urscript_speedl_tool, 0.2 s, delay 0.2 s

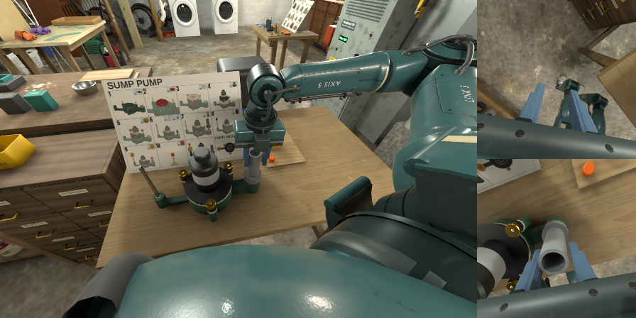R 45 351 323, -1 100 1, 100 1 10, 39. L -495 221 -15, 0 100 0, 67 0 74, 36. Base. Head -31 47. Camera 486, 0 73 69, 100 0 0

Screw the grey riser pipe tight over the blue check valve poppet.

speedl(in_tool([-0.037, -0.018, -0.003, 0.00, 0.00, 0.00]), a=5) # right
rq_move(168) # right
speedl(in_tool([0.000, 0.000, 0.000, 0.00, 0.00, 0.00]), a=5) # left
rq_move(171) # left
set_base([0.000, 0.000, 0.00])
set_head([0.00, 0.00])
